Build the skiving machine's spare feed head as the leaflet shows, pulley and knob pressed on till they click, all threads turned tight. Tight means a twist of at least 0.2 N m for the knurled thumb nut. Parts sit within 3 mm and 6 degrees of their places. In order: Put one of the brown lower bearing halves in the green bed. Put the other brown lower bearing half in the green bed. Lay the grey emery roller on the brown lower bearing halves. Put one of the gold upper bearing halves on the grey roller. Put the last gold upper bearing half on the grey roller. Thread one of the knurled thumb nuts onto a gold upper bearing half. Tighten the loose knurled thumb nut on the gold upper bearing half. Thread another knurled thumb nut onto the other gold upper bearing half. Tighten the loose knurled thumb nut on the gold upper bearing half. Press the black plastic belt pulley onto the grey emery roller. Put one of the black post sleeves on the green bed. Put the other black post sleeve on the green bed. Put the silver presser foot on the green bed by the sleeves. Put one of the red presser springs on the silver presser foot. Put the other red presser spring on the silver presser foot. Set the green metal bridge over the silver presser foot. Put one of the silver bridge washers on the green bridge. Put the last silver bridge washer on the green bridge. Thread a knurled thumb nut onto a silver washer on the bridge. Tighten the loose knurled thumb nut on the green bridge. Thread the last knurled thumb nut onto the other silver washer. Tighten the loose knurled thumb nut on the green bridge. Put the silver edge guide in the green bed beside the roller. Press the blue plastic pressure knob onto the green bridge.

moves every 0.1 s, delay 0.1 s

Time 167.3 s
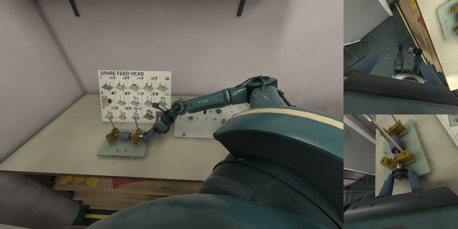C540 R465610337426563475503540592038e575547337 L419543249500600501573499568110e386502183 E458540

hold
hold
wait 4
R496500500
R492500500
R491500500
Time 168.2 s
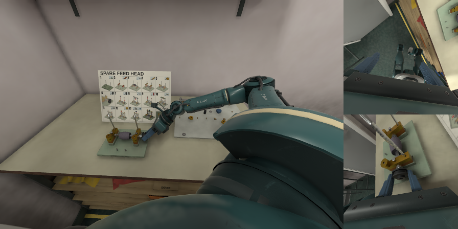C540 R464610337426563475503540592038e573547338 L419543249500600501573499568110e386502183 E458540

R492500500
R493500500
R493499501
R491499501
R489499501
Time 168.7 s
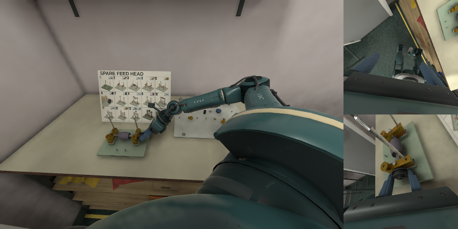C540 R461611337427563475503540592038e570548339 L419543249500600501573500568110e385502183 E458540

R489499501
hold
hold
R494500500
R498500500
R502499500
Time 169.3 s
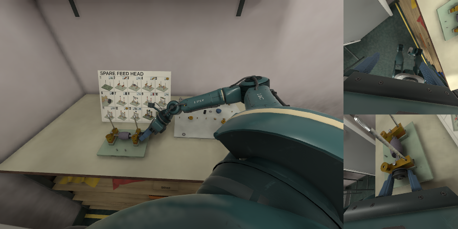C540 R462610337426563475503540592038e571548339 L419543249500600501573500568110e386502183 E458540

R505499500
hold
R503499500
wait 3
R501500500
R500500500
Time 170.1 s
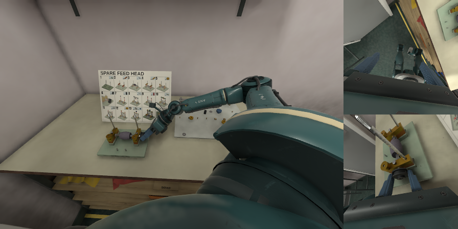C540 R463610337426563475503540592038e572548338 L419543249500600501573499568110e386502183 E458540

R499500500
hold
hold
R500500500500500501512
hold
hold
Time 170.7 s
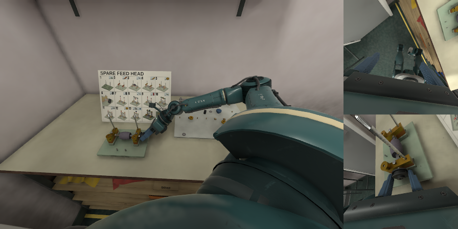C540 R462611337426563475503540592048e572548339 L419543249500600501573499568110e386502183 E458540

hold
hold
hold
R507494502
R515487505
R525482510501502499500
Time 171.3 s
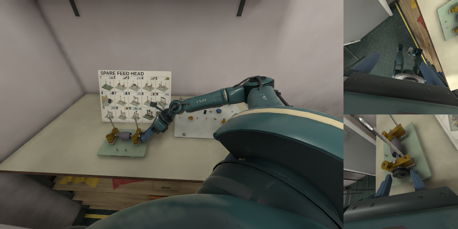C540 R466608338426562475503540592050e576547337 L419543249500600501573499568110e386502183 E458540

R535482516502504498477
R544487523503507496500
R550493529504511494500
R553500532505514492500
R553505533505515491500
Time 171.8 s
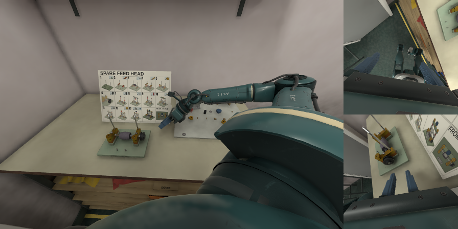C540 R490602352429570493522532592027e593541324 L419543249500600501573499568110e386502183 E458540

R553506534505516489500e521496477
R553506535505517488500e518497479
R552505535504518488500e514497483
R552506534503518488500e510497487
R554506535503517488500e507499490
